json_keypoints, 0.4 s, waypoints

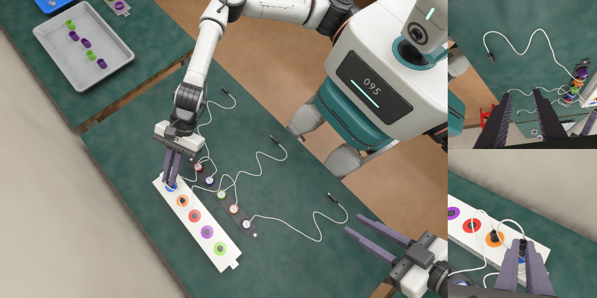R 704 -131 881, 61 36 -71, 50 -86 -1, 11. L 364 254 937, 8 -70 -71, 99 11 0, 36. Base. Camera 639 80 1562, -17 -28 -95, -83 55 -1
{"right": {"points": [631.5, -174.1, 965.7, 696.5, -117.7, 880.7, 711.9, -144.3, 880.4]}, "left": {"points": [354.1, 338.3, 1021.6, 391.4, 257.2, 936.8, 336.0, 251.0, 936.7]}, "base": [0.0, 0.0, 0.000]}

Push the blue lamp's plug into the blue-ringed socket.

{"right": {"points": [631.3, -173.0, 959.1, 699.0, -121.1, 874.1, 709.0, -138.4, 873.9]}, "left": {"points": [353.6, 338.3, 1021.3, 390.9, 257.1, 936.5, 335.5, 250.9, 936.4]}, "base": [-0.6, 0.0, 0.000]}
